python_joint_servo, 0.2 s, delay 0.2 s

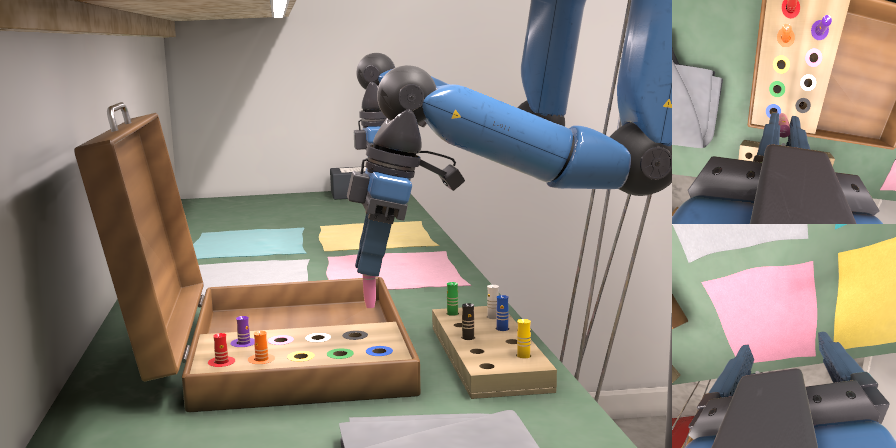R joints 21 0 115 0 -115 -22, 398 -340 161, 0 0 -100, 1 -100 0, 94. L joints -1 0 114 0 -99 1, 480 211 160, 25 0 -97, 0 -100 0, 16. Torso joints 800. Base. Camera 583 1243 449, -6 -97 -22, -100 7 -4
right.servo_j([0.373, 0.002, 2.011, -0.001, -2.010, -0.380])
right.gripper.move(0.094)
left.servo_j([-0.016, 0.003, 1.986, -0.009, -1.733, 0.016])
left.gripper.move(0.016)
torso.move(0.800)
base.move(0.000, 0.000, 0.000)

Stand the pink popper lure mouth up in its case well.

left.servo_j([-0.098, 0.212, 1.717, -0.027, -1.670, 0.093])
left.gripper.move(0.012)
